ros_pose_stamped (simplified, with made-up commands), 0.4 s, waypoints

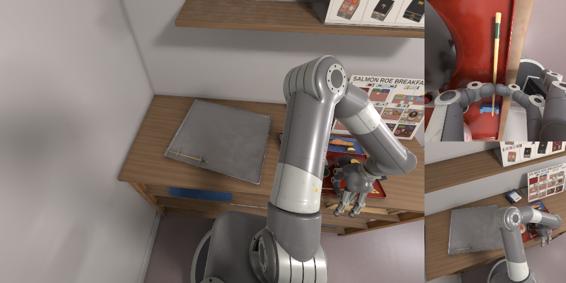R 376 -312 22, 0 3 -100, -99 -13 0, 0, tips 0 -14 158, 30 101 173, 0 8 160, -30 100 173. Base. Camera 11 170 767, 56 11 -82, 19 -98 0
pose: {position: {x: 0.3757, y: -0.3119, z: 0.0217}, orientation: {x: -0.750, y: 0.661, z: 0.011, w: 0.009}}
gripper: {position: 0.0000}
thumb: {thumb_x: 0.0000, thumb_y: -0.0136, thumb_z: 0.1580}
index: {index_x: 0.0303, index_y: 0.1009, index_z: 0.1731}
middle: {middle_x: 0.0000, middle_y: 0.0082, middle_z: 0.1601}
ring: {ring_x: -0.0303, ring_y: 0.1001, ring_z: 0.1734}
base: {forward: 0.0000, left: 0.0000, turn_left: 0.000}

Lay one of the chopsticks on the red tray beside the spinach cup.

pose: {position: {x: 0.3757, y: -0.3118, z: 0.0218}, orientation: {x: -0.747, y: 0.664, z: 0.010, w: 0.009}}
gripper: {position: 0.0037}
thumb: {thumb_x: 0.0000, thumb_y: -0.0167, thumb_z: 0.1580}
index: {index_x: 0.0303, index_y: 0.1007, index_z: 0.1732}
middle: {middle_x: 0.0000, middle_y: 0.0113, middle_z: 0.1601}
ring: {ring_x: -0.0303, ring_y: 0.1001, ring_z: 0.1733}
base: {forward: 0.0003, left: 0.0001, turn_left: 0.001}
